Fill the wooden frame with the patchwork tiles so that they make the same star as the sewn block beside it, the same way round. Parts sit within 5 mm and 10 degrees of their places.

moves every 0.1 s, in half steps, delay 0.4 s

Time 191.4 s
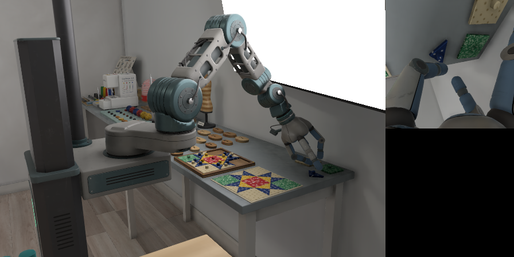C514 R602597525557582491581443487017t500482658i624500638m500518658r376500638e525492506

R526536489
R508520498
R490508510
R478502523
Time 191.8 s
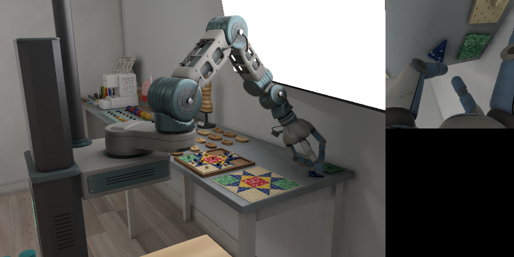C514 R605601523556582491581443487017t500482658i624500638m500518658r376500638e528495507

R462502544
R447500563e468500537
R441500571t500498501e466500545
R438500569e467496549
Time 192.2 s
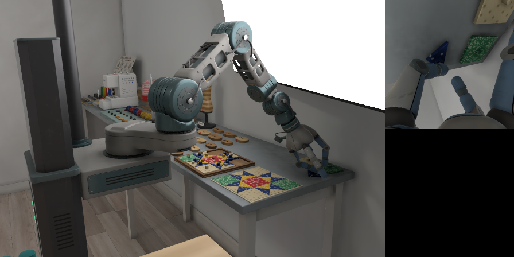C514 R604604526557582491581443487015t500483657i624500638m500518658r376500638e529496509

R439502571t500498501e467498551
R439502571e464500546
R438502569
R439500571t500497501
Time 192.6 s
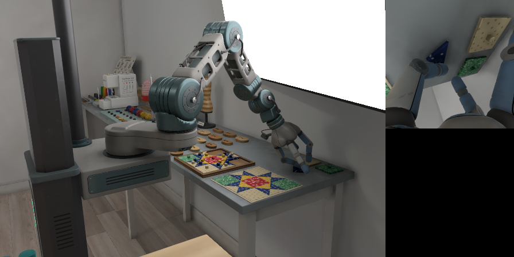C514 R593604539557582491581443487016t500483657i624500638m500518658r376500638e522495518

R439500571
R441502571t500497501
R441502571
R439502571t500497501
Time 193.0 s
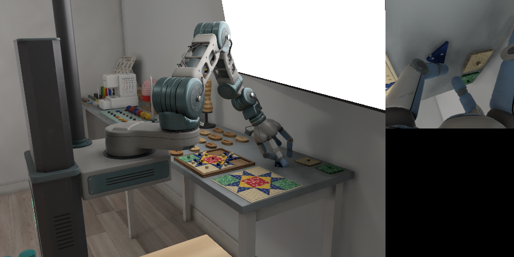C514 R578604556557582491581443487016t500483657i624500638m500518658r376500638e514495528

R439502571
R442502568
R454502556
R467500539
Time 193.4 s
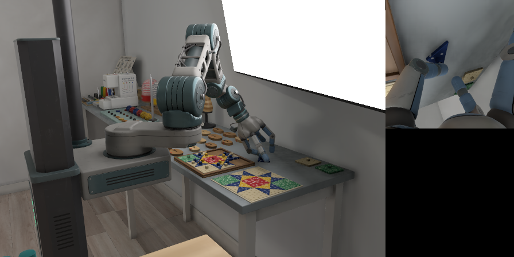C514 R567604568557582491581443487016t500483657i624500638m500518658r376500638e507496538

R485492519t500496502
R499486504500498502500
R504486497502492508500t500499501
R504490497501482518500t500502499
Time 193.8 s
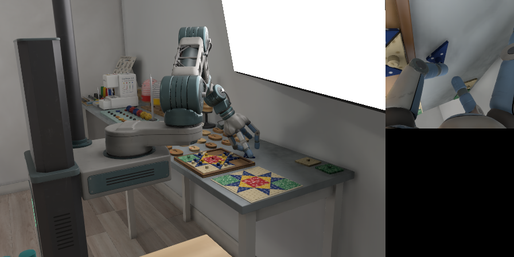C514 R556604581556582491581443487017t500482657i624500638m500518658r376500638e501498545

R500490500501472528500t500503499
R500490500499464539500
R497492505497458545500
R496494509495452550500
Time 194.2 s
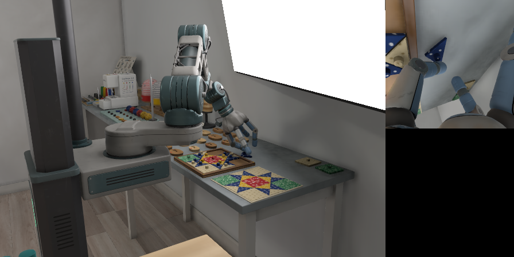C514 R556601581550587496586450494018t500480658i624500638m500518658r376500638e502495541

R496496509492452551500
R495498507489456547500e559528501
R496500509487464537500
R497500505489472527500
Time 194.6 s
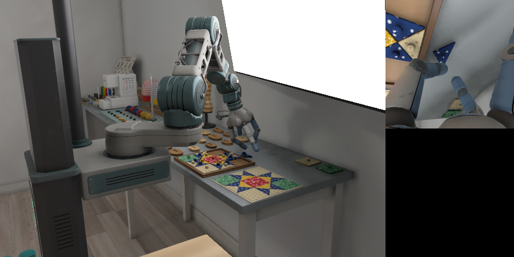C514 R554600582524597504595476520017t500482658i624500638m500518658r376500638e512491532

R498500502493484516500
R500500500
hold
hold
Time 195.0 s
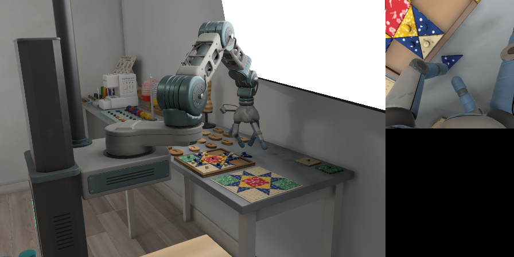C514 R553600584495600497588505547017t500482658i624500638m500518658r376500638e522496534

R496518501
R494534501500502500500
R496538501
R500530500
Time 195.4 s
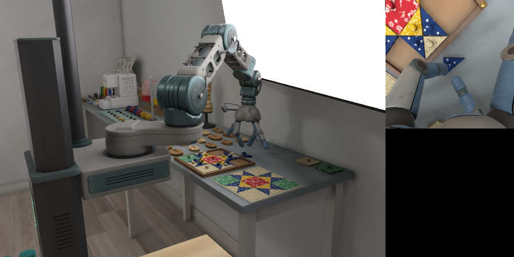C514 R553600583494600497588507548016t500482658i624500638m500518658r376500638e523497535

R500520498
R500510500
R500504500
hold
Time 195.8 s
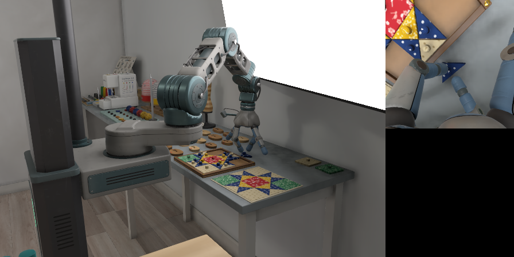C514 R552608584494600497588507547017t500482658i624500638m500518658r376500638e524500537

hold
Rt500506500m500495500
hold
Rt500506500m500494500
Rt500501499m500498499
Rt500502498r501500500
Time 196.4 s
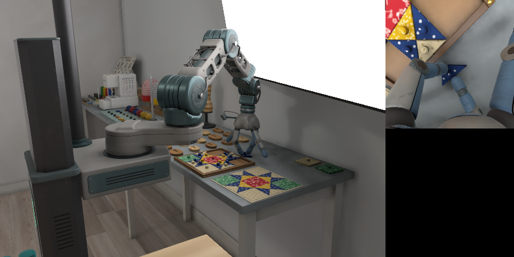C514 R552608584494600497588507547015t500483658i624500638m500517658r376500638e524501537

Ri499500501m500498498r501500501
Rt500502499r502500502
R500500500i498500501r502500502
R500492500
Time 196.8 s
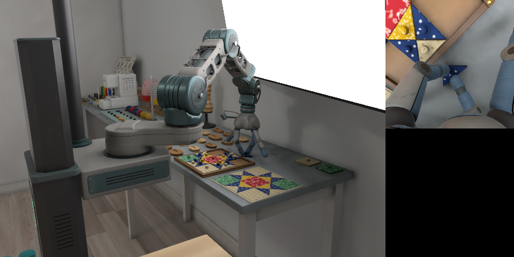C514 R552608584494600497588507547009t500486658i624500638m500514658r377500639e524500537

R500484500i498500501
R496472499
R492462500
R474460501
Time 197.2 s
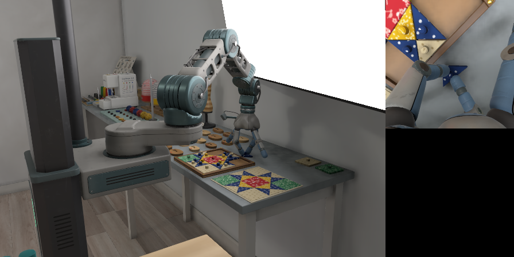C514 R552607584494600497588507547009t500486657i622500640m500515658r379500641e524500537

R445466503
R417478504
R395488504e449474490
R387498506
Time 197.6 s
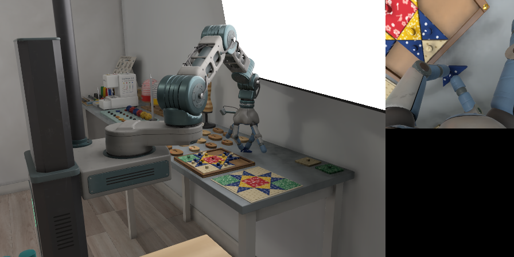C514 R549601584494600497588507547009t500486657i621500640m500515658r379500641e521496535

R393502503
R413508503500498502500
R437516502
R464516501
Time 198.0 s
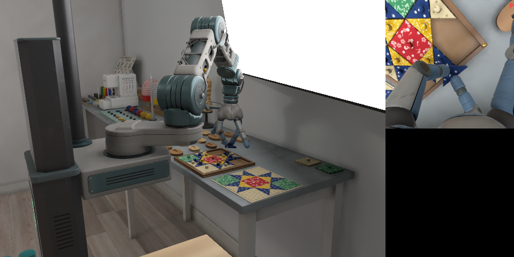C514 R526598584495600497588506547009t500486657i621500640m500515658r379500641e511490533

hold
R498502500
hold
hold
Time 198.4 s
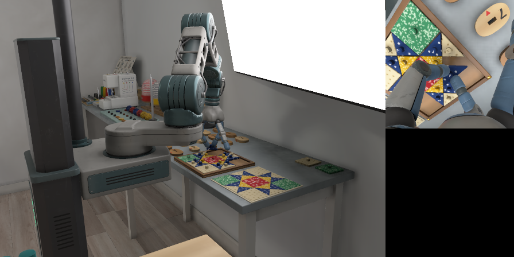C514 R515600585494600497588507548009t500486657i621500640m500515658r379500641e505488534

R498512498500500498500
R493522497500502498500
R494526499
R498520500
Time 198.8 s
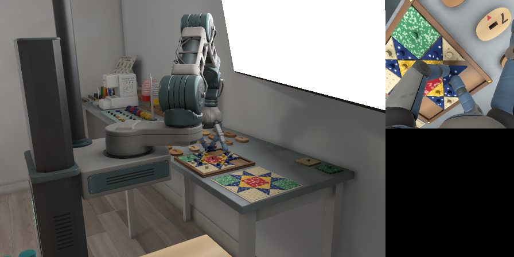C514 R515601585494600497588507548009t500486657i621500640m500515658r379500641e505488534

R502514500
R500508500
R500504500
hold
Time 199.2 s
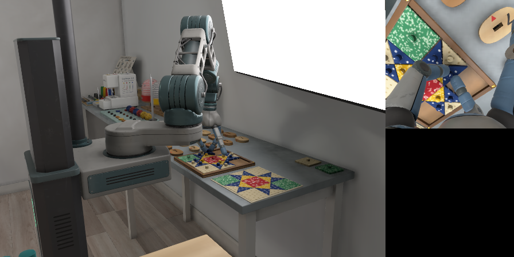C514 R514606585495600497588506547009t500486657i621500640m500515658r379500641e505490537

hold
hold
Rt500501500m500499500
Rt500499500m500501500
Rt500498500m500502500
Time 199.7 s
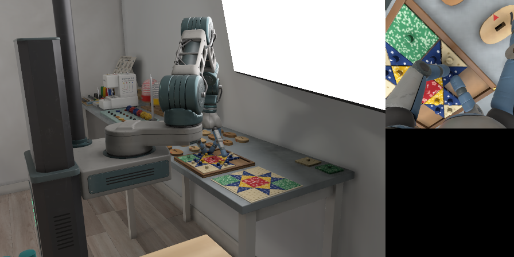C514 R514607585495600497588506547009t500486658i621500640m500515658r379500641e505491537

Rt500496500m500503500
hold
Ri502500499r498500498
Ri503500498
Rr498500498
R500496498r498500498
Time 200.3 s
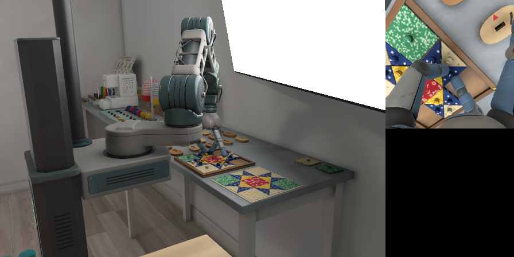C514 R514607585495600497588506547015t500483658i621500640m500518658r379500641e505491537

R500486498
R504474499
R510462498
R531462492503500495500
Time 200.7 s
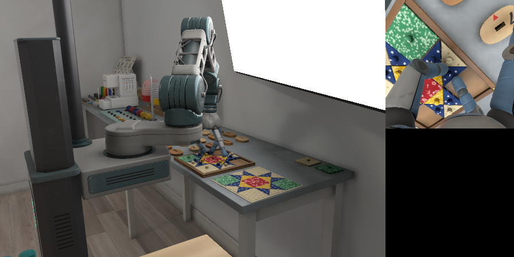C514 R514606585495600497588506547017t500482658i623500639m500518658r377500639e505490537

R559470480506502489500
R586482473509502482500
R608492467512504477500
R619500462513504473500
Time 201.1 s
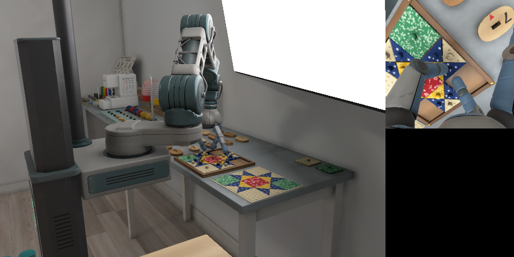C514 R515600584495600497588506547017t500482658i624500639m500518658r376500638e505487533

R625500461515504471500
R625500461515504471500e523508463
R625500461515504471500e526514464
R625500461514504469500
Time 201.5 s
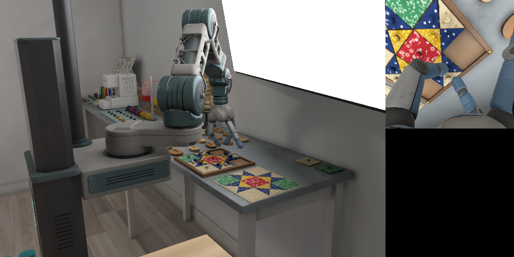C514 R538597578511599506589488545017t500482658i624500639m500518658r376500638e508485525

R623502462512504469500
R623502464513504471500
R623502464515504471500
R619502464515506471500
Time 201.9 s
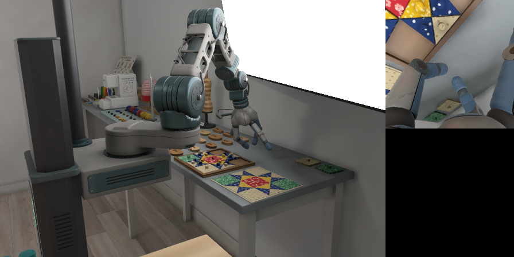C514 R562597571529595514586468541017t500482658i624500639m500518658r376500638e514487518

R612502466513506471500
R593502474511504473500
R571500480510502480500
R544500487508500486500
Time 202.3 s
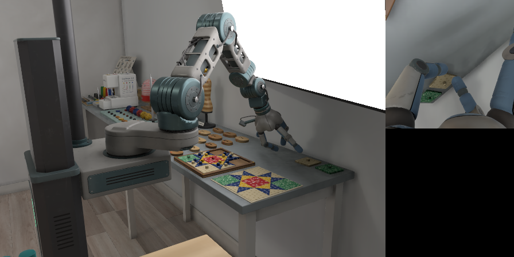C514 R591597562550584522577445533017t500482658i624500639m500518658r376500638e522492513

R519500494503500493500
hold
hold
hold
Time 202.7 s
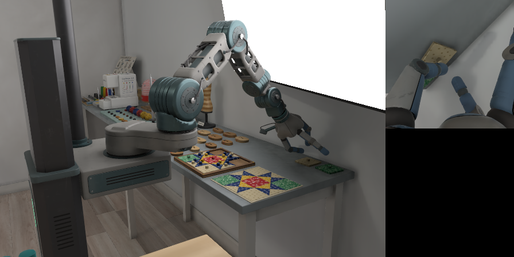C514 R607597558562574525569433528017t500482658i624500639m500518658r376500638e528497511

R519520504
R534538506
R529536504
R508520500
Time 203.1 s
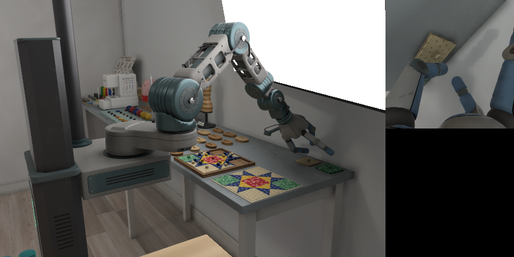C514 R608597557563573526568432528017t500482658i624500639m500518658r376500638e528497511

R486506503e494510501
R469504510
R444502517
R421502526t500498501
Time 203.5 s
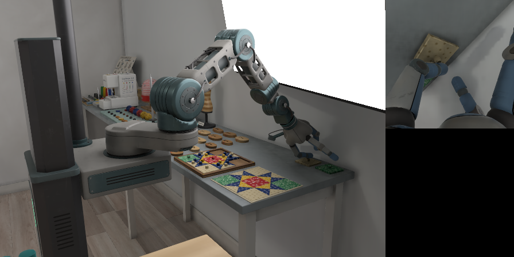C514 R613603558563573526568432528017t500482658i624500639m500518658r376500638e532502513

R412500528t500497501
R410500530
R410502530t500497501
R410502530t500497501
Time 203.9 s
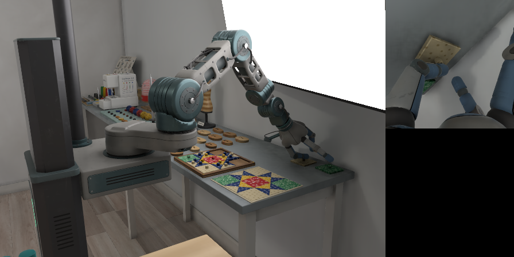C514 R602604561563573526568432528015t500484657i624500639m500518658r376500638e527500515

R410502530
R414502527
R429502524t500496501
R451500518
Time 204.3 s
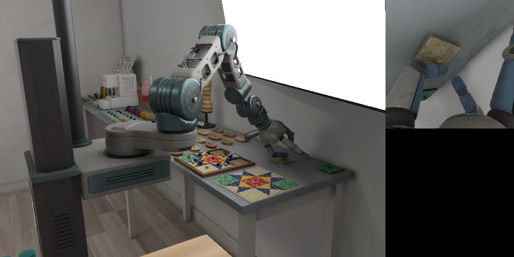C514 R586604566563573526568432528016t500483657i624500639m500518658r376500638e516497522

R475494509
R492488502
R502486500495498507500
R500488500493496518500t500502500
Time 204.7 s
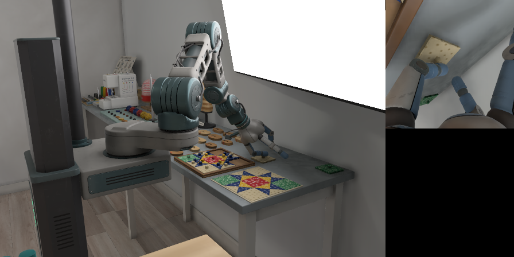C514 R569603572563573526568432528017t500482657i624500638m500518658r376500638e507495527

R496490499487494529500
R491492496483490536500
R485492499480488543500
R483496497479488547500
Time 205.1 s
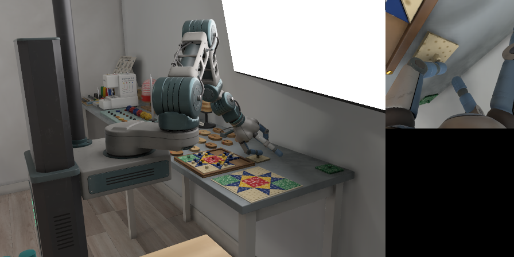C514 R568601572560576525570435530020t500479658i624500638m500518658r376500638e508492524

R483496497477488547500
R485498499478488543500
R490498500480490534500e536526517
R493500497485492527500
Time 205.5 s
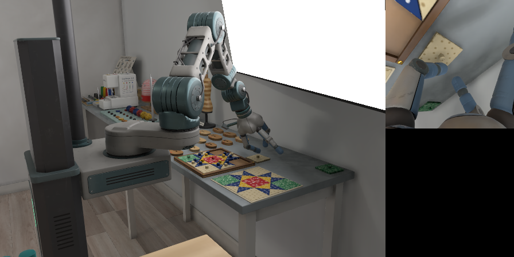C514 R564600571532593516583464543018t500482658i624500638m500518658r376500638e514488520

R497500496491496516500
R498500500
hold
hold
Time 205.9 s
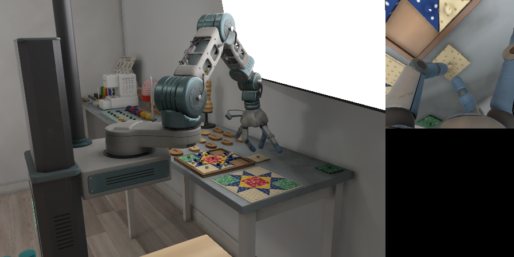C514 R561600570506600504585493553018t500482658i624500638m500518658r376500638e521492523

R500508498t500495500m500505500
R498514498t500490500m500510500
R498520498
R498524500
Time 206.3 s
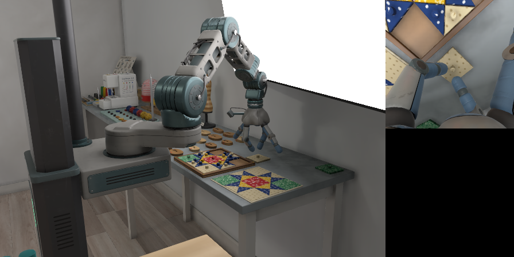C514 R560600570504600502585496553018t500482658i624500638m500518658r376500638e522492523

R500526500
R500526500
R500518500
R500512500
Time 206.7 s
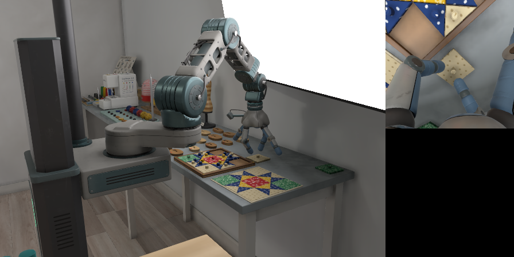C514 R560604570504600502585496553036t500472658i624500638m500527658r376500638e523494524

R500506500
hold
hold
Rt500506500m500495500
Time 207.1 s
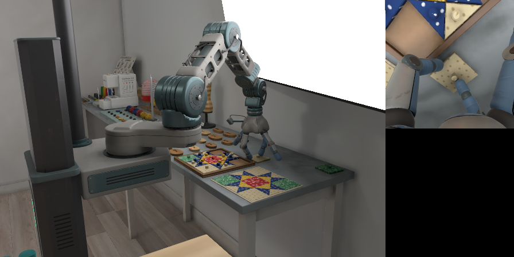C514 R560608570504600502585496553037t500472658i624500638m500528658r376500638e524496526

hold
Rt500506500m500494500
Rt500506499m500500499
Rt500506499
Rt500508496i498500501m500487494r502500502
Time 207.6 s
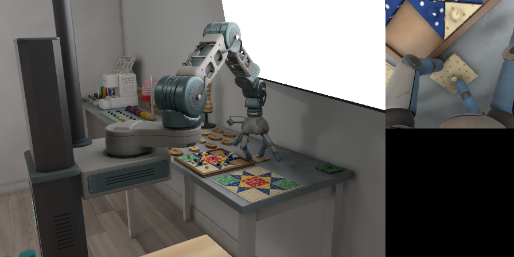C514 R560608570504600502585495553031t500476658i624500638m500526658r376500638e524496526

Rt500514492i494500505m500474488r505500505
Rt500519489i493500506m500465482r507500506
R500500500t500520489i493500505m500468483r507500506
Ri493500505r507500505
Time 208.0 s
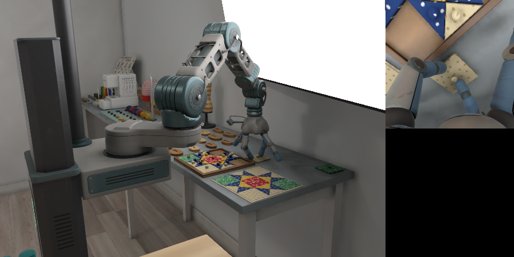C514 R560608570504600502585496553029t500480658i623500639m500528658r376500638e524496526

R500494500t500520489i493500505r507500505
R500484500i493500505r507500505
R498472502i493500505r507500505
R493462504i493500504m500470484r507500505
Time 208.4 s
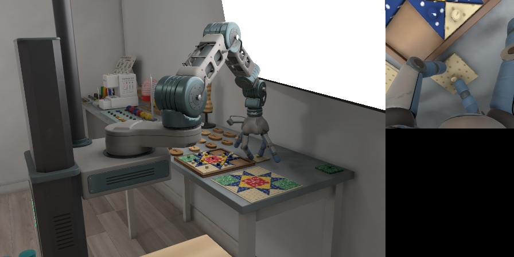C514 R560608570504600502585496553027t500479657i615500645m500525657r384500645e524496526

R478460514500514500500i493500504r507500504
R458466527500542500500i492500504
R438478539500570500500i493500504
R424490548500594500500r504500502
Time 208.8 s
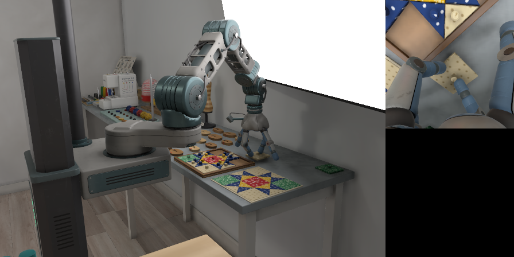C514 R559602571504600502585496552027t500478658i606500651m500524657r393500651e522493524

R415496553500606500500i497500502r505500502
R411500556498610500500e461504542
R415502553498608500500e463506542
R424504548500604500500
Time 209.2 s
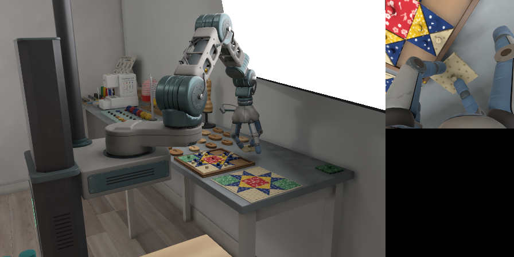C514 R548598578505600501599495509027t500478658i599500655m500524657r397500653e515489528

R437510541500592500500
R455516529500574500500
R474516515500548500500r501500501
R491508506502522500500
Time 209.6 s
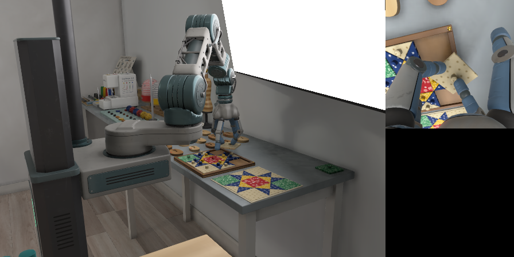C514 R528598590503600497572495430027t500478658i598500656m500524657r402500655e508489538

hold
hold
hold
hold
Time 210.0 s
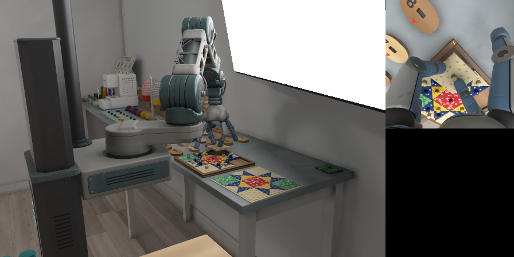C514 R523601593503600496548495412027t500478658i598500656m500524657r402500656e505490543

hold
R500498498
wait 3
R500510502499500504500
R501520504499500506500
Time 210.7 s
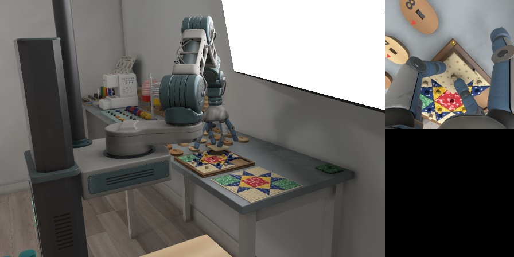C514 R523601593503600496548495412027t500478658i598500656m500524657r403500656e505490542

R502524502
R500520500
R500514498
R500510500
hold
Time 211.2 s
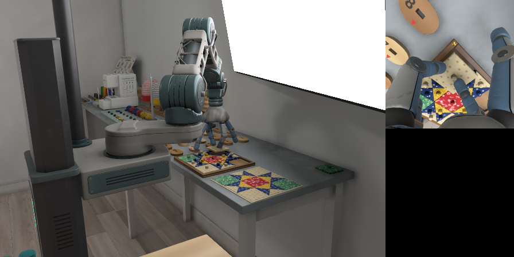C514 R523604593500600496548496412027t500478658i598500656m500524657r403500656e507492544

hold
hold
Rt500511495m500485494
Rt500501500m500501500
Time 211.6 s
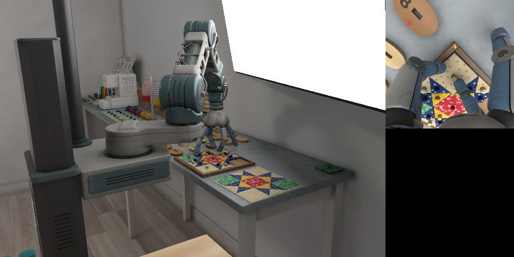C514 R523606593500600496548496412027t500478658i598500656m500524657r403500656e507493545

Rt500498500m500502500
Rt500496500m500504500
Rt500495500
Rt500495500i510500495m500502500r490500495
Ri515500491r485500491
Ri515500491r484500490
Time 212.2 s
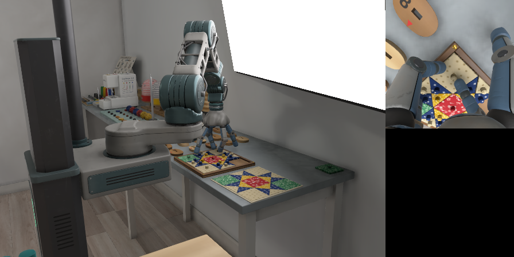C514 R523606593500600496548496412029t500477658i598500656m500526657r403500656e507493545

R500494500i512500492r486500490
R500486500i512500491r488500491
R504474499r490500492
R509464496i506500494
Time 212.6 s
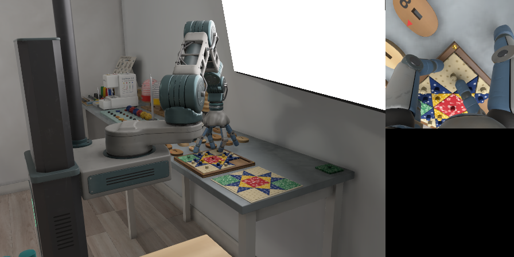C514 R523606593500600496548496412037t500472658i608500651m500528657r393500651e507493545

R509468494i504500496r496500497
R505482495i503500497
hold
hold
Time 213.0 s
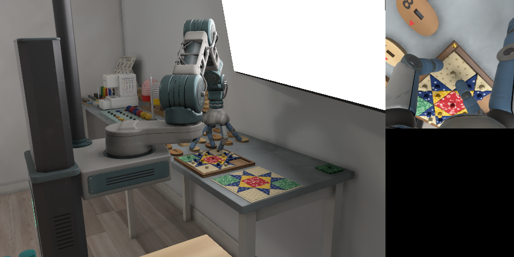C514 R524602593500600496548497413038t500471658i620500642m500528657r379500641e507491542

hold
R531492484493488495500t500511500m500490500
R566484463488474490500t500505498i499500500m500492497r501500501
R594488447483462487500t500504500i500500499m500496500r500500499
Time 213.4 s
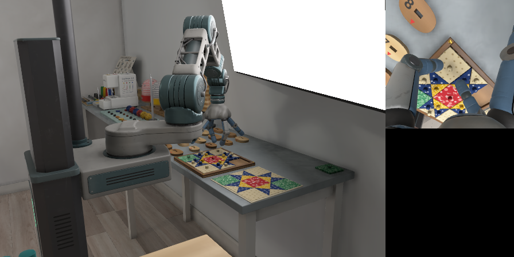C514 R525599592500600496548496412038t500471658i624500638m500528657r376500638e507489541

R604496439480456483500t500502500m500497500r500500499
R610500436480452480500t500508497i498500502m500490496r502500502
R612500435481452475500t500504500i501500500m500497501r499500500
R611500433482452473500t500505498m500493497r501500501e513508483
